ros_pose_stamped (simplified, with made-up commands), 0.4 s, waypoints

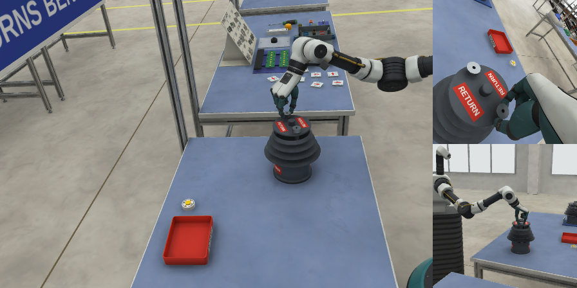R 531 -564 224, 0 0 -100, 99 15 0, 14, tips 14 27 125, 15 67 126, 7 45 63, -10 43 56, -22 42 51. Base. Camera 1222 419 923, -32 -77 -56, -88 46 -12
pose: {position: {x: 0.5310, y: -0.5642, z: 0.2242}, orientation: {x: -0.652, y: -0.759, z: 0.001, w: 0.002}}
gripper: {position: 0.0137}
thumb: {thumb_x: 0.0142, thumb_y: 0.0272, thumb_z: 0.1246}
index: {index_x: 0.0152, index_y: 0.0667, index_z: 0.1261}
middle: {middle_x: 0.0069, middle_y: 0.0451, middle_z: 0.0626}
ring: {ring_x: -0.0100, ring_y: 0.0432, ring_z: 0.0558}
little: {little_x: -0.0218, little_y: 0.0417, little_z: 0.0512}
base: {forward: 0.0000, left: 0.0000, turn_left: 0.000}

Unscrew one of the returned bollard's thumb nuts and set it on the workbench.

pose: {position: {x: 0.5307, y: -0.5644, z: 0.2235}, orientation: {x: -0.898, y: -0.441, z: 0.001, w: 0.002}}
gripper: {position: 0.0235}
thumb: {thumb_x: 0.0153, thumb_y: 0.0197, thumb_z: 0.1246}
index: {index_x: 0.0151, index_y: 0.0738, index_z: 0.1252}
middle: {middle_x: 0.0064, middle_y: 0.0430, middle_z: 0.0709}
ring: {ring_x: -0.0100, ring_y: 0.0411, ring_z: 0.0614}
little: {little_x: -0.0219, little_y: 0.0411, little_z: 0.0548}
base: {forward: 0.0001, left: 0.0000, turn_left: 0.000}
